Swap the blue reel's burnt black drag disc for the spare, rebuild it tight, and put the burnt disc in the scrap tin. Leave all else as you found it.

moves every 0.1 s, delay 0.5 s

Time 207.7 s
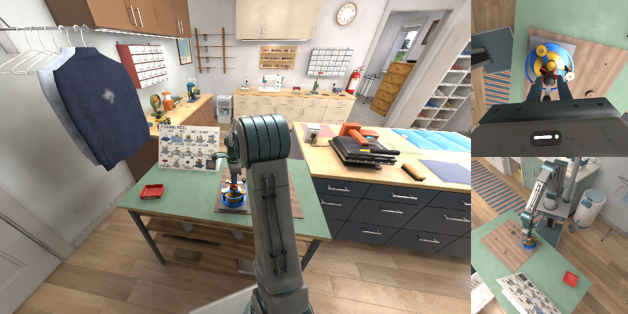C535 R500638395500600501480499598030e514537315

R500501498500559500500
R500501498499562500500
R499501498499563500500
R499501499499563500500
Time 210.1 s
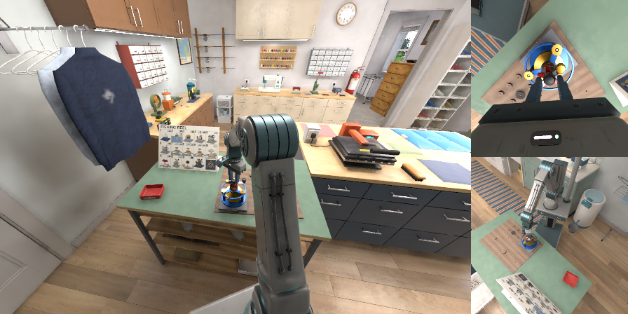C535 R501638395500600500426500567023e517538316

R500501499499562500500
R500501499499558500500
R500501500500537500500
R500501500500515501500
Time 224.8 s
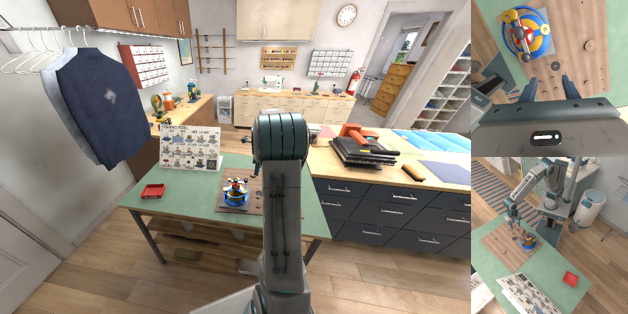C535 R532627402496600505526496596050e523536316

R504526502500472499500
R502526502500487499500
R500519499500496500500
R500512499
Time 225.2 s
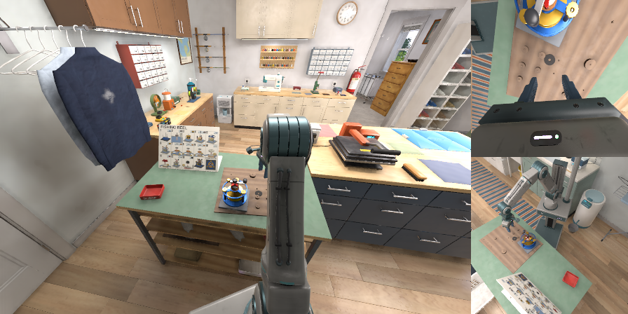C535 R538635405499600501469499595050e527541321

R500506499
hold
hold
hold
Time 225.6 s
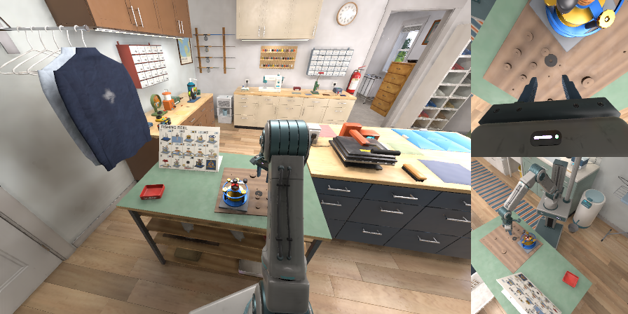C535 R540646406501600500432501574050e530545327

R499505498
R497512497
R494523496
R494531496
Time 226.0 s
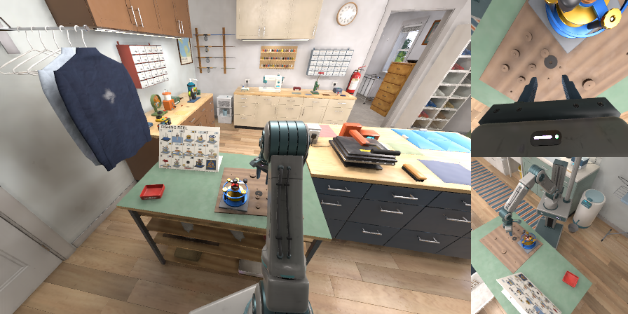C535 R539648406500600499432501573050e530546328

R496534497
R499532498
R500528498
R501524499
R501519499
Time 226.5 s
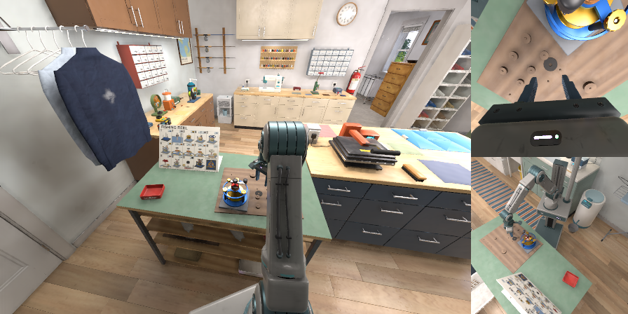C535 R539651406500600500432501574050e530547330

R501515499
R501510499
R501506499
R501504499
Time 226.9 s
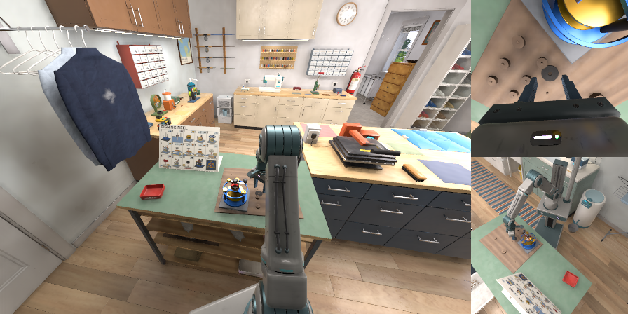C535 R537664405500600499432501573050e530551335

hold
hold
R500501499
hold
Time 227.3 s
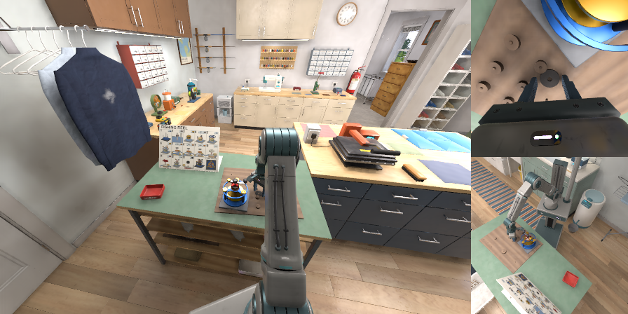C535 R537672405501600500432501573050e530554338

hold
R500502499500500500485
hold
hold
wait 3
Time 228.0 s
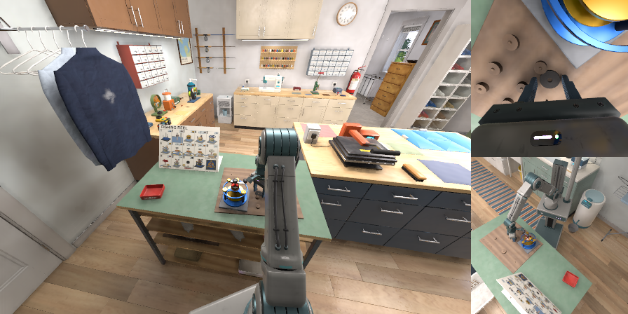C535 R537673405501600500432501573050e530555338

R501497499
R501492500
R501486505
R501483510
R500481519
R497480526
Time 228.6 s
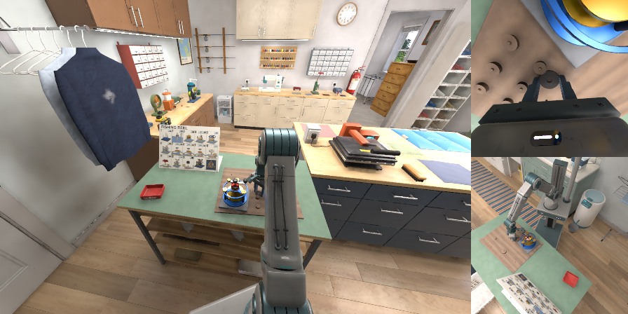C535 R537673406501600500432500573040e530555338

R489478533501503501500e490519517
R481477536502507502500
R471476535502511502500
R464478532502514503500
